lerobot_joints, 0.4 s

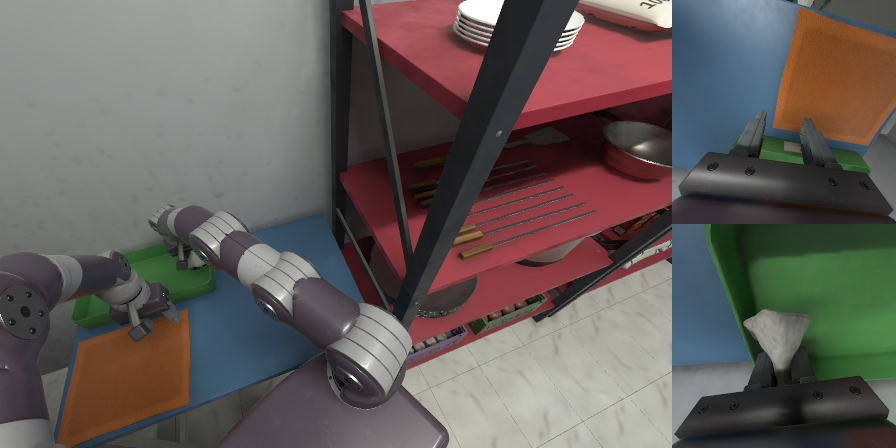R joints -10 83 -7 44 -9 47 33, 678 -113 871, 23 -8 -97, 31 95 0, 21. L joints -19 38 14 90 0 38 -4, 479 44 956, 1 0 -100, 39 92 0, 48. Torso joints 750. Base. Camera -1 -56 1622, 46 -46 -76, -71 -71 0
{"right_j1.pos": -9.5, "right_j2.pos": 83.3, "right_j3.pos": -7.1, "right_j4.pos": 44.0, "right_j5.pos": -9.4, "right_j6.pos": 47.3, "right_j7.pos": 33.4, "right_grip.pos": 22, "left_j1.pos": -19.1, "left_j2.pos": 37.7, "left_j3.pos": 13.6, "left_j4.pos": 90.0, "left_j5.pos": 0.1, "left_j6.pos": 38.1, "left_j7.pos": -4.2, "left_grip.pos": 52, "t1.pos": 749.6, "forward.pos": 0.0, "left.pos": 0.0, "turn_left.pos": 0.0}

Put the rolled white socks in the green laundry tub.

{"right_j1.pos": -11.6, "right_j2.pos": 95.4, "right_j3.pos": -10.5, "right_j4.pos": 28.9, "right_j5.pos": -9.6, "right_j6.pos": 53.8, "right_j7.pos": 35.2, "right_grip.pos": 38, "left_j1.pos": -19.0, "left_j2.pos": 37.8, "left_j3.pos": 13.6, "left_j4.pos": 89.9, "left_j5.pos": 0.2, "left_j6.pos": 38.2, "left_j7.pos": -4.2, "left_grip.pos": 52, "t1.pos": 749.7, "forward.pos": 0.1, "left.pos": 0.1, "turn_left.pos": 0.0}
